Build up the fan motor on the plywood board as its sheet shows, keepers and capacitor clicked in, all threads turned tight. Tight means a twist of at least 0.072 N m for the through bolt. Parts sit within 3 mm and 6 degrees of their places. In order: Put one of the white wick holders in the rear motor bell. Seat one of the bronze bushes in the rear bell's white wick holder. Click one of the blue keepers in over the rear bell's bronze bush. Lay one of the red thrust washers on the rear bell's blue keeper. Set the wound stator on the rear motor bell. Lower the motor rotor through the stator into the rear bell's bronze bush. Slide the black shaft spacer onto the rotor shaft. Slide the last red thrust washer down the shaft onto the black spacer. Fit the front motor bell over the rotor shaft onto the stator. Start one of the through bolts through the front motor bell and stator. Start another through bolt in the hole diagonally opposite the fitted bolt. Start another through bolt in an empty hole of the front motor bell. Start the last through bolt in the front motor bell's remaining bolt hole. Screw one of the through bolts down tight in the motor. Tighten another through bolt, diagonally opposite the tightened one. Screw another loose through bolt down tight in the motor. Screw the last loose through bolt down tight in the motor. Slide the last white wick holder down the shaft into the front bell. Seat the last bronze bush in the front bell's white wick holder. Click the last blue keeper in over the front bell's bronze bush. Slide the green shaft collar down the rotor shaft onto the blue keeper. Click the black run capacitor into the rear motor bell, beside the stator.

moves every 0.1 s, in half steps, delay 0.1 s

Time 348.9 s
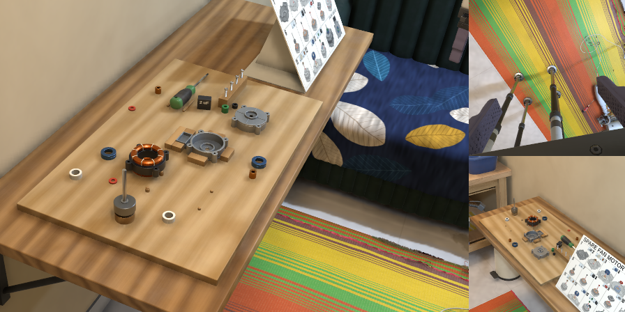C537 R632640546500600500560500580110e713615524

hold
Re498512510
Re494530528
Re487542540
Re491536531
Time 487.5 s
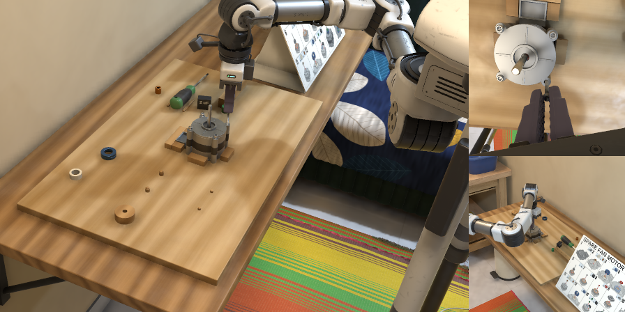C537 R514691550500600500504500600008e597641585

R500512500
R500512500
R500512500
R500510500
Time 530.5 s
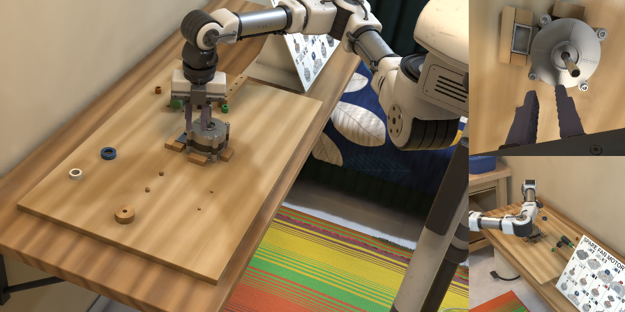C537 R497696537501600501599499516021e576643581

R489504520500390500500
R496508514500390500500
R500514507499390498500
R499516503499388498500
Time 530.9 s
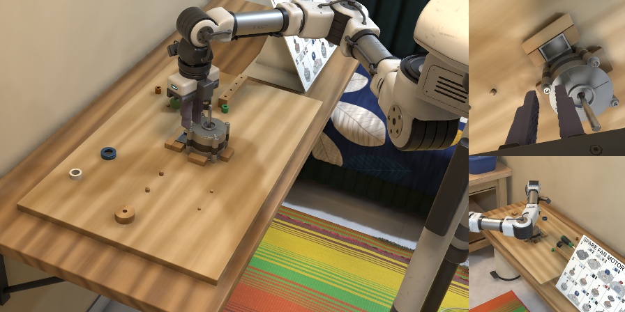C537 R494697541500600500557500582021e575646581

R500516500500388500500
R500514500500390500500
R500510500500414500480
R500504500500456500500
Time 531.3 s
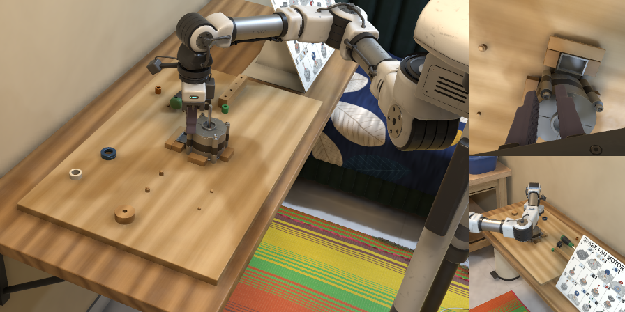C537 R494700541500600500482500598021e575649581

hold
hold
hold
hold
hold
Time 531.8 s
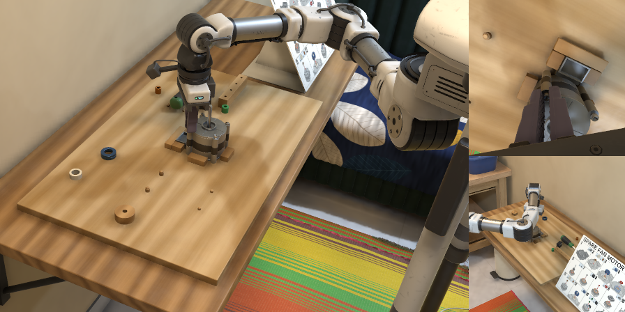C537 R494700541500600500471500596008e575649581

hold
R500500500500550500500e497506499
R500500500500600500500
R500500500500620500500
R500500500500620500500
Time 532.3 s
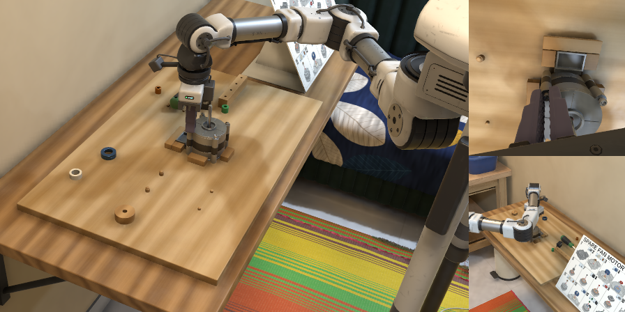C537 R494700541500600500516500599008e575650581

R500500500501622502500
R500500500503624501500
R500500500502622499500
R500500500500622500500e500500500
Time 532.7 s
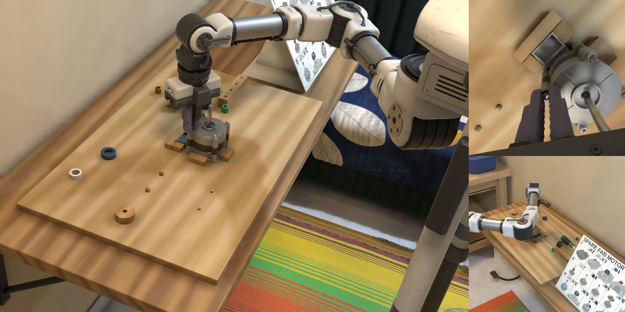C537 R494700541500600500587500549008e575648581

R500500500501622502500
R501500502501624502500
R501500502502624499500
R501500502502622499500
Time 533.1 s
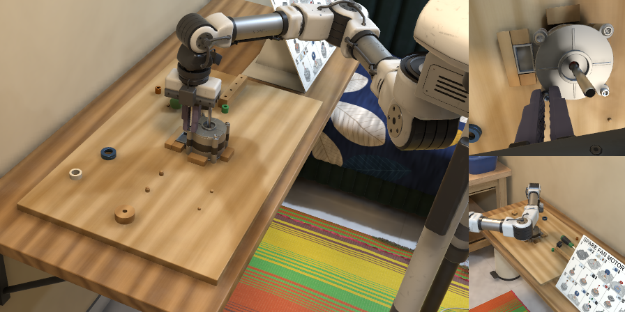C537 R494700541500600500593500463008e576647581

R501500502501622502500
R501500502501624502500e499494498
R501500502502624499500
R500500500502622499500
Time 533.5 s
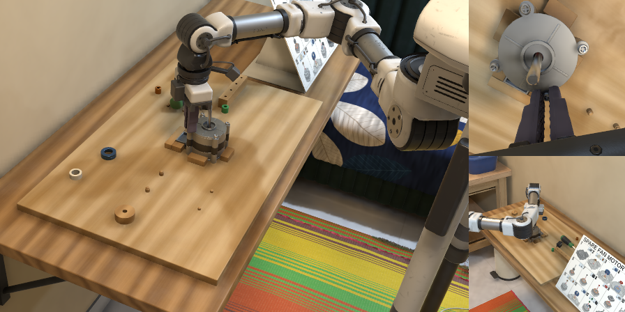C537 R494700541500600500530500405008e576645581

R500500500502622499500
R501500502503622501500e500494500
R501500502501622502500
R500500500500622500500
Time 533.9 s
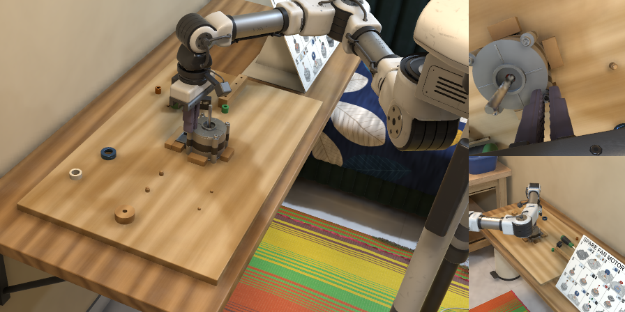C537 R494700541500600500445500416008e576643581

R500500500502624499500
R500500500502624499500
R500500500500622500500
R500500500501622502500
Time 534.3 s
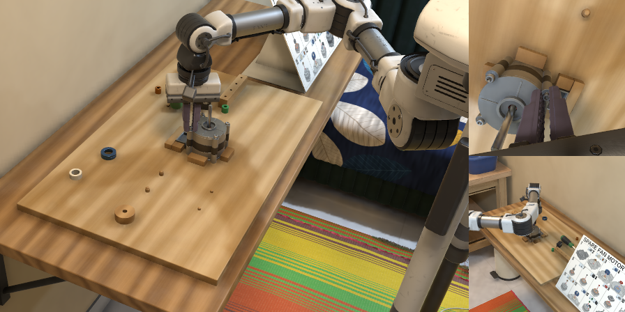C537 R494700541500600500400500491008e576641581

R500500500502622499500e499488498
R500500500502614499500
R500500500500574500500
R500500500500530500500
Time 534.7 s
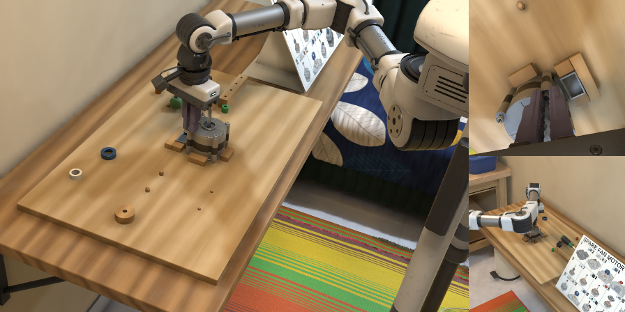C537 R494700541500600500426500567008e576638581

hold
hold
R500500500500500500510
R500500500500500500506
hold
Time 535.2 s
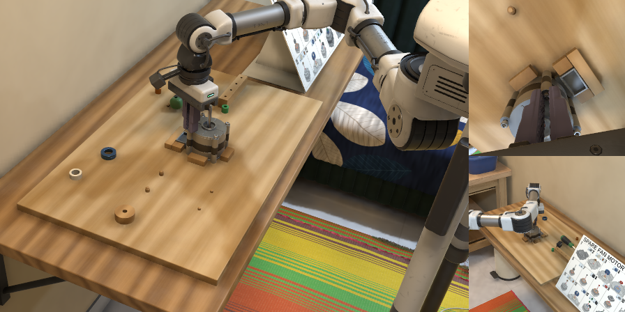C537 R494700541500600500430500571008e576637581

hold
R500500500500490500500
R500500500500450500500
R500500500500406500500
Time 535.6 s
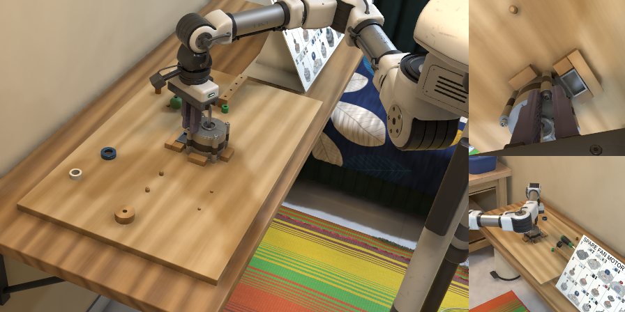C537 R494700541500600500425500566014e576638581

R500500500500382500500
R500500500500378500500e502518503
R500500500500378500500
R500500500500378500500
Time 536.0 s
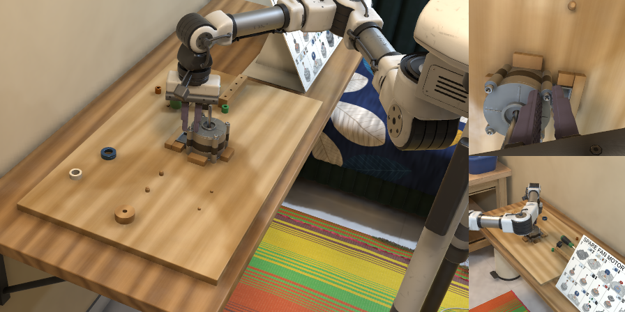C537 R494700541500600500401500489014e576640581

R500500500502376499500
R500500500502376499500
R500500500499378498500e498516501
R500500500499378498500
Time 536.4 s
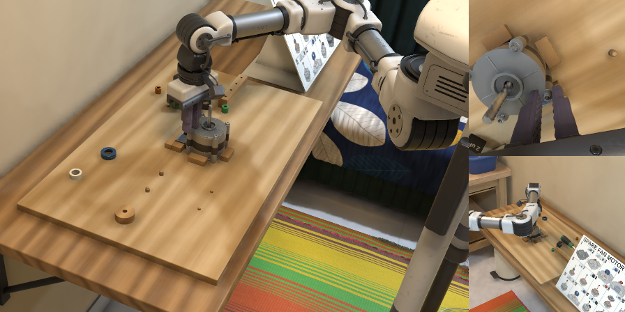C537 R494700541500600501447501415014e576642581

R500500500499378498500
R500500500500378500500
R500500500500378500500
R500500500500376500500
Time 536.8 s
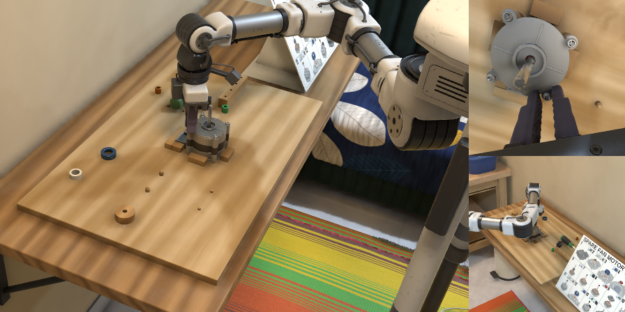C537 R494700541500600500532500405014e575645581

R500500500499376498500e501514502
R500502500499378498500
R500502500499378498500
R500500500500378500500
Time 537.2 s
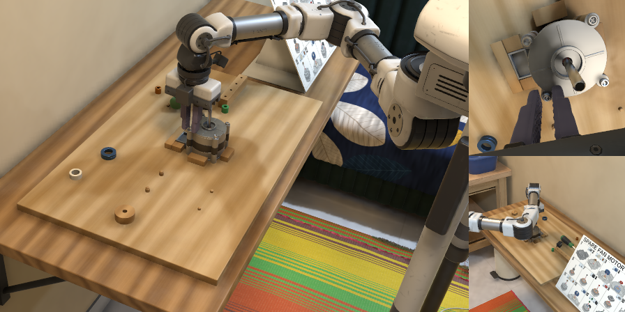C537 R494700541500600500594500466014e575647581

R500500500500378500500
R500500500499378498500e497510499
R500500500499378498500
R500500500499376498500
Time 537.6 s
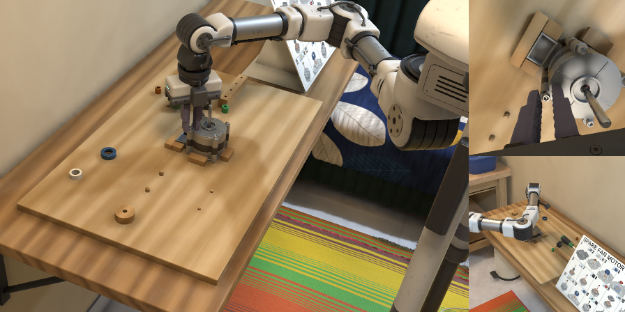C537 R494700541500600500586500552014e575648581

R500500500500376500500
R500500500500378500500
R500500500500378500500
R500500500499386498486e497506499
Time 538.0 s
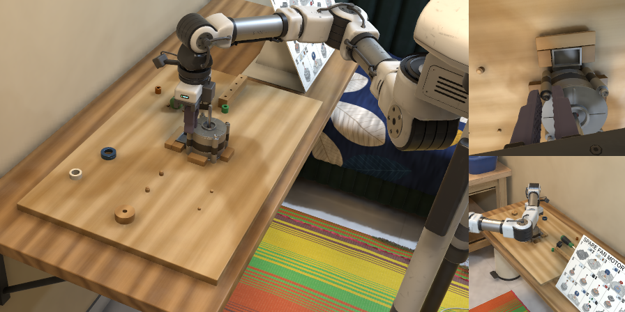C537 R494700541500600500513500599014e575649581

R500500500499426498500
R500500500500472500500
hold
R500500500
